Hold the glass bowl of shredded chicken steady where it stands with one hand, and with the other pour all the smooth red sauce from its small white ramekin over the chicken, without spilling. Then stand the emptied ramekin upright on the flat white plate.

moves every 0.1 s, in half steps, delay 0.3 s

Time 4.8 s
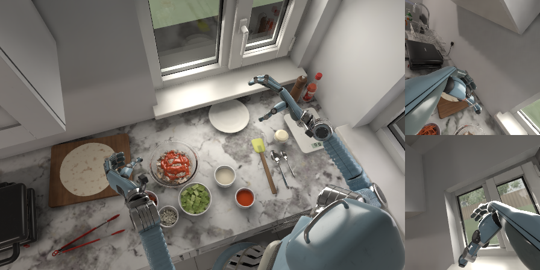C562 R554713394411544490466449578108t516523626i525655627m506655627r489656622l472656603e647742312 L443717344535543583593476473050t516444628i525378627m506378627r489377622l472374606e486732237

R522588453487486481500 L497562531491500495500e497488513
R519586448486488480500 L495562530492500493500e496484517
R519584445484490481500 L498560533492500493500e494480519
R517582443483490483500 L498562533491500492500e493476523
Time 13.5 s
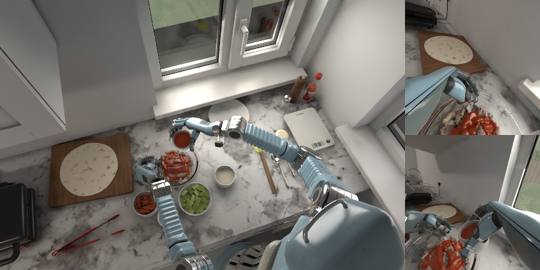C562 R482758381463585463418489556083t516536629i525636627m506635628r489632622l472631606e600742353 L450780369543551575588459477001t516419624i525403626m507399627r489399622l472401606e497728259

R485498493528478490500
R487500491528478490500
R488500490528478492500
R488498490528478495500
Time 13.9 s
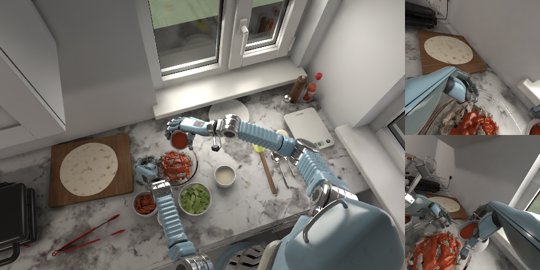C562 R479759381477596481409486538084t517535629i525636627m506636627r489632622l472631606e595736359 L450780369543551575588459477001t516419624i525403626m507399627r489399622l472401606e497728259

R489498488527476497500 Lt502493498i499506498m500504498r500501501
R491498486525474498500
R491498486525476498500t499511502
R493500486524476500500
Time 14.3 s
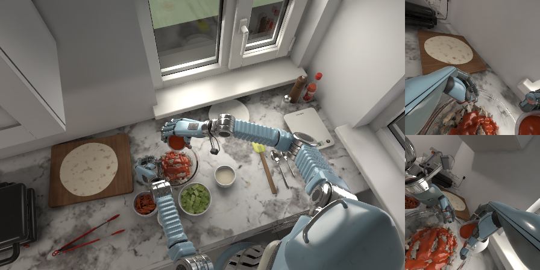C562 R476760380485599499403485519085t518535628i525636627m506636627r489632622l472631606e593732363 L450780369543551575588459477001t516419624i525403626m507400627r489399622l472401606e497728259

R495500488526476501500
R496500486524476503500
R497498485521476503500
R499498486521476503500
